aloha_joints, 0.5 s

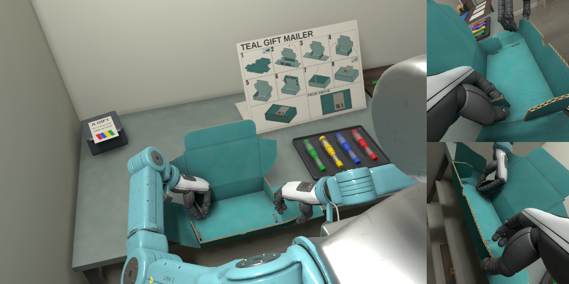R joints 57 21 -86 118 15 -75 61, 387 39 900, 11 7 -99, 82 56 12, 35, tips 16 22 124, 21 71 125, 4 71 125. L joints 44 31 -26 69 74 -91 -55, 485 251 868, -25 0 -97, -30 95 8, 0, tips 17 -38 125, 22 -51 125, 4 -51 123. Torso joints 343. Base. Camera -122 323 1666, 73 -15 -67, -27 -96 -7
[0.765, 0.538, -0.450, 1.209, 1.290, -1.589, -0.967, 0.00, 0.017, -0.038, 0.125, 0.022, -0.051, 0.125, 0.004, -0.051, 0.123, 0.989, 0.372, -1.493, 2.064, 0.262, -1.305, 1.067, 0.36, 0.016, 0.022, 0.124, 0.021, 0.071, 0.125, 0.004, 0.071, 0.125, 0.343, 0.000, 0.000, 0.000]

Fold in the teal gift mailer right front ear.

[0.779, 0.520, -0.470, 1.140, 1.274, -1.588, -0.988, 0.01, 0.017, -0.058, 0.117, 0.020, -0.039, 0.121, 0.004, -0.048, 0.123, 1.166, 0.390, -1.554, 1.845, 0.644, -0.872, 0.645, 0.36, 0.015, 0.022, 0.124, 0.021, 0.072, 0.125, 0.004, 0.072, 0.125, 0.342, 0.000, 0.000, 0.000]
